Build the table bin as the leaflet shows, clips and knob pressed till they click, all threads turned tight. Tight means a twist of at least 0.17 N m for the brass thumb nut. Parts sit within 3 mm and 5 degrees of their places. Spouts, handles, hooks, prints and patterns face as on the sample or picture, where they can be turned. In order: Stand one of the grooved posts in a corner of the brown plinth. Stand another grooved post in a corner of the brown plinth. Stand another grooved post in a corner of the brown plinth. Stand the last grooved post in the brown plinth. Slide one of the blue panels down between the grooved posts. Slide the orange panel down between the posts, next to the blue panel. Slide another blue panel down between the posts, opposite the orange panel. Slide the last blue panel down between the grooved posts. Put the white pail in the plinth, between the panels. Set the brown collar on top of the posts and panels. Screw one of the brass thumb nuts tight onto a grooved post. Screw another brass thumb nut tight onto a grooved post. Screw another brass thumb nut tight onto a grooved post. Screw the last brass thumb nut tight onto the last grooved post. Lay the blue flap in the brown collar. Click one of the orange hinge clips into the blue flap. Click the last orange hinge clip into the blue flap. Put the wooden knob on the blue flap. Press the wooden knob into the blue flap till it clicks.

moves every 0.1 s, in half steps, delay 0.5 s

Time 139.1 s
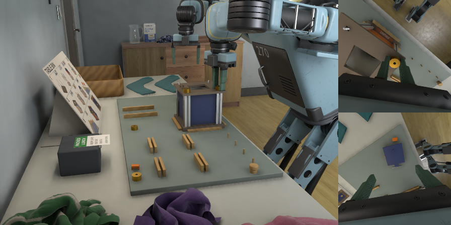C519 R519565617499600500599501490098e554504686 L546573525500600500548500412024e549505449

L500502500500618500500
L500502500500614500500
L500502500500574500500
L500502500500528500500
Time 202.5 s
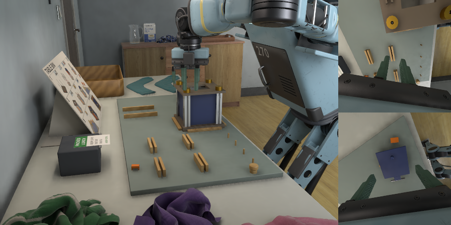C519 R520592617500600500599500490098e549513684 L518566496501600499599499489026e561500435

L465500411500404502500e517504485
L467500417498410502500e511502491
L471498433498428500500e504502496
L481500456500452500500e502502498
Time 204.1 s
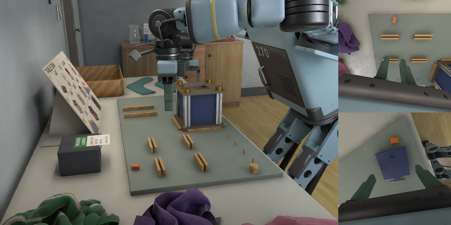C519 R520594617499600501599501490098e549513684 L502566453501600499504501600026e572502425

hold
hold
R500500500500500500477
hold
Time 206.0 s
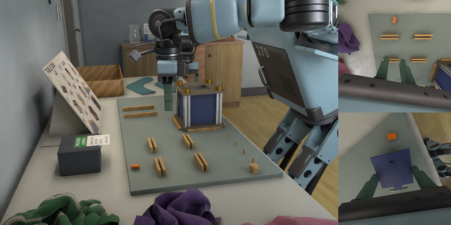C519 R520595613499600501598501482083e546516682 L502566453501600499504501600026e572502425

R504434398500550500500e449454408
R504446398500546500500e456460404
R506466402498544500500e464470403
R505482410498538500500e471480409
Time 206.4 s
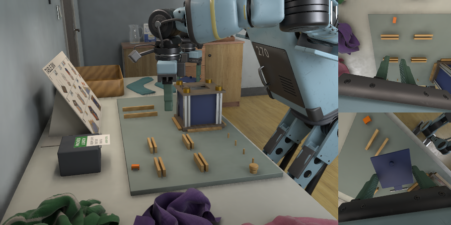C519 R521578593499600501587501450083e533508669 L501566453501600499504501600026e572502425

R503490414498536500500e477486412
R504498406500540500500e480488402
R505498394500544502500
R504504402500538502500
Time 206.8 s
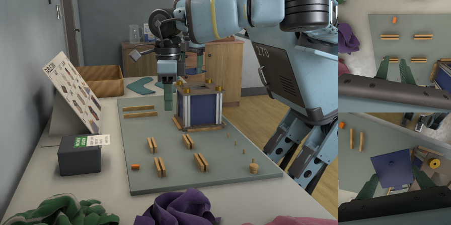C519 R523565570499600501563501423083e522498649 L502567453501600499504501600026e572502425

R504510426498530500500
R501516460498518500500
R499522486
R500516498
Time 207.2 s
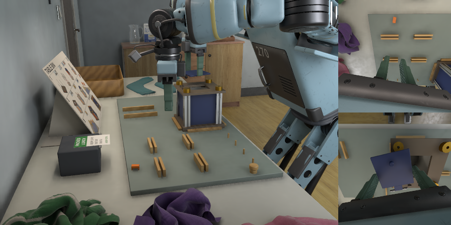C519 R524563550499600501538501407083e517494628 L501566453501600499504501600026e572503425

hold
R500500500
hold
hold
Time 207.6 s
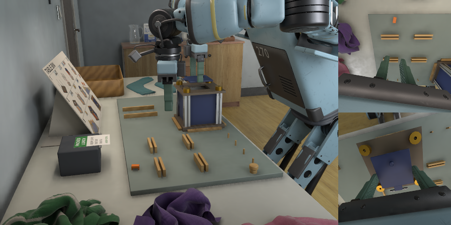C519 R525566536499600501519501402083e516495611 L502566453501600499504501600026e572503425

R500506500
R500512500
R500516500
R500516500
R500514500
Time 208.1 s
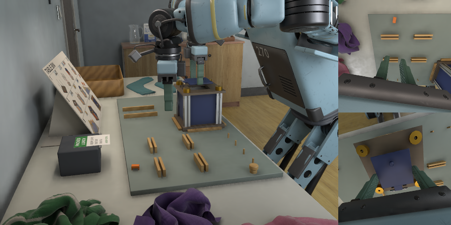C519 R525567536499600500520501402083e516496611 L502566453501600499504501600026e572503425

R500512500
hold
R500502500
hold
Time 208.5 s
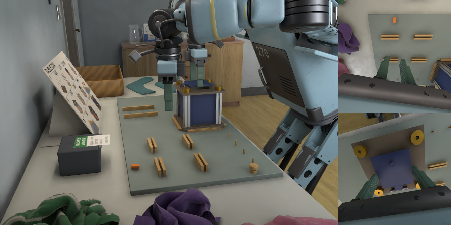C519 R525570536499600501520501402083e516497610 L502566453501600499504501600026e572503425

hold
R500500500500500500513
hold
hold
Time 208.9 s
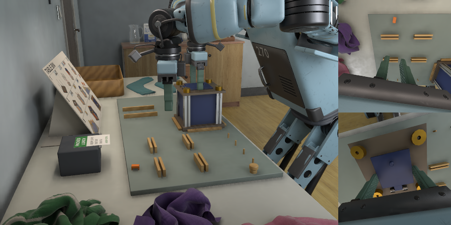C519 R525572536499600500520501402083e515498610 L502566453501600499504501600026e572503425

hold
R500494500 L496504500
R500480502500498500500 L488514497
R499470514500486500500 L474532496
R497466534500468500500 L456552494
R497472560500448500460 L443568491
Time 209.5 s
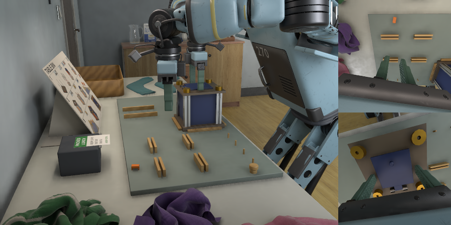C519 R525572536499600500520501402096e515498610 L502566453501600499504501600026e572503425

R497486590500426500460e509496591 L433580488e446540546
R497496608500414500460e515504608 L433582488
R499500616500408500460e524512620 L437574491
R499500616500406500465 L450558492
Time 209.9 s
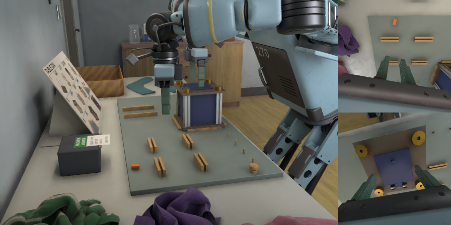C519 R525568537499600500524501403096e516497612 L499570452501600499504501600026e570504426

R499500614502408500500 L468538495
R497500610502410500500 L482518497
R497502608502410500500e562522605
R497502606502412498500e568520598 L498504500
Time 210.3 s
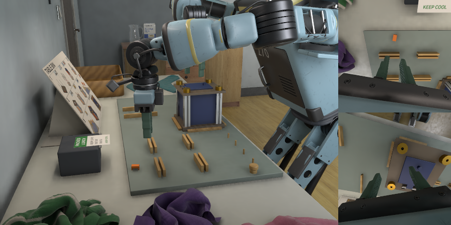C519 R524565555499600500568501427062e517496631 L485586449502600500504500600026e558513435

R498500602502416500500e575524590
R498500598502420500500e578526581 L500500500
R498500596500422500500e582528573
R496500594500422500500e583526563
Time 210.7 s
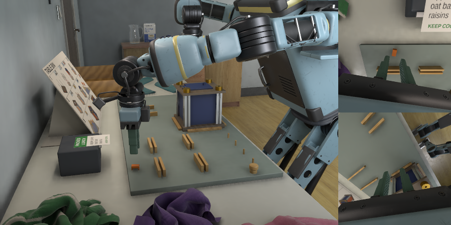C519 R523565580499600500599501487027e526501657 L478595448502600500504500600026e551521444

R496502594502422500500
R496502594502422500500
R497500584502430500500
R499500560502450500500
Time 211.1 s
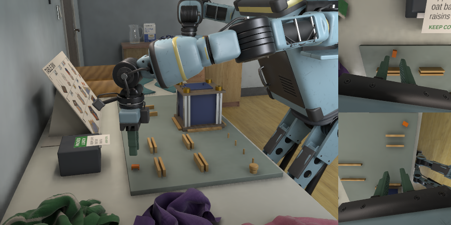C519 R522565603499600500588501548027e542506678 L477596448501600499504501600026e551521444

R499500534502470500500
R497500514
hold
R500500500
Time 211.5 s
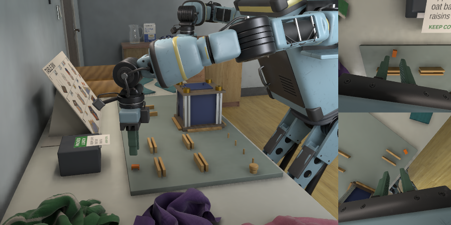C519 R521565624499600500547501588027e561513691 L477596448501600499504501600026e551521444

hold
L500504500
L500518500
L500534500500498502500
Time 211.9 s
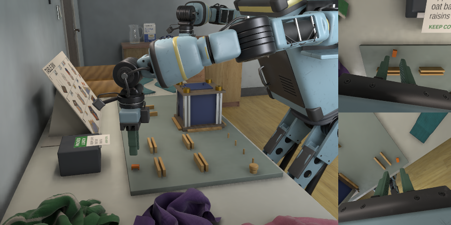C519 R520565633499600500523500597027e568515694 L478596448501600499504501600026e551521444

L500548500
L500548500500498500500
L500534500
L500516500
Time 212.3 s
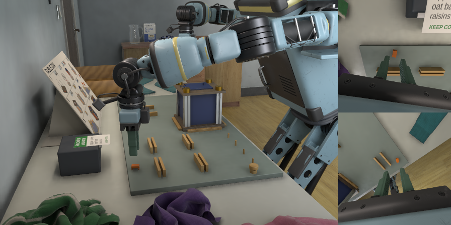C519 R521565633499600500523500597027e568515694 L477596448501600499504501600026e551521444

hold
hold
L500500500500500500474
hold
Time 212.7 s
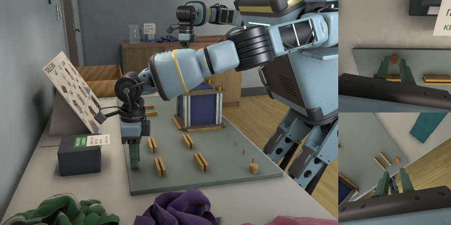C519 R520565633499600500523500597027e568515694 L478606448501600499503501600026e551526446

hold
hold
hold
hold
L500484500
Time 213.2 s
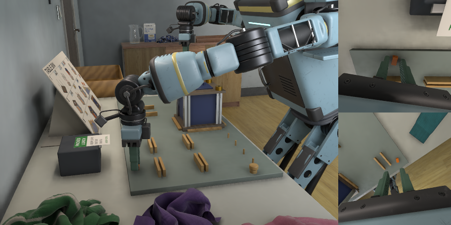C519 R520565633499600500523500597027e568515694 L478607448501600499503501600025e550528446

L502466504
L508440519500498500500
L519426540500496500500e516442471
L534428569500494500500e518438471
